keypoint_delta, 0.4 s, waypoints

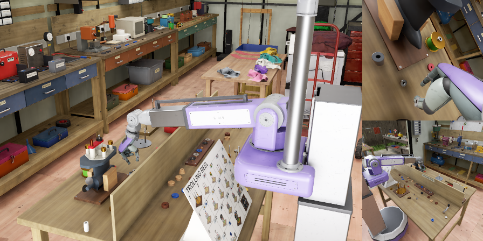R -236 861 1693, 37 92 15, -93 37 1, 12, tips 15 26 122, 15 69 123, 6 37 87, -8 32 78, -18 32 70. Base. Camera 907, 0 36 93, 100 0 0

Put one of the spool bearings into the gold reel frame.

R526488478456513524468504500t500500500i500500500m500500500r500499500l500500500
